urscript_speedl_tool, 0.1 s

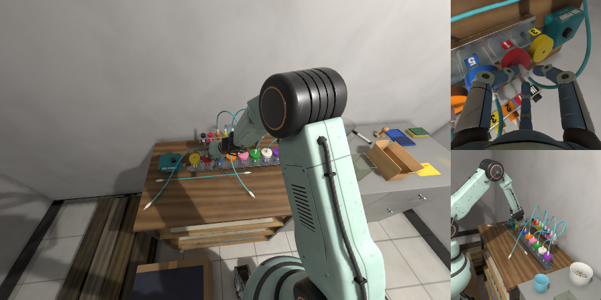R -91 624 500, -56 74 38, -61 -67 42, 28, tips 0 -21 147, 19 12 147, -19 11 147. Base. Head -6 50. Camera 1552, 0 77 64, 100 0 0

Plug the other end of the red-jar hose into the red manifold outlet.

speedl(in_tool([0.002, -0.010, -0.077, 0.00, 0.00, 0.00]), a=5)
rq_move(208)
set_thumb([0.000, 0.000, 0.000])
set_index([0.000, 0.000, 0.000])
set_middle([0.000, 0.000, 0.000])
set_base([0.000, 0.000, 0.00])
set_head([0.00, 0.00])
